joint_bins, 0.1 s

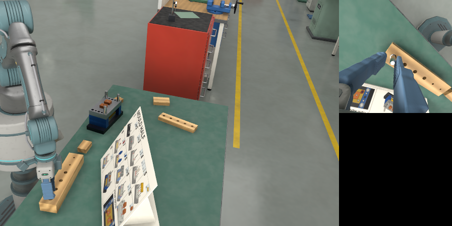R joints 46 36 102 0 42 -72, 413 -396 76, -1 0 -100, -44 90 0, 23. Torso joints 195. Base. Camera 906 -1093 924, -14 83 -53, 97 23 11

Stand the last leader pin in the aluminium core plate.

128 129 128 128 126 128 66 128 128 128 128
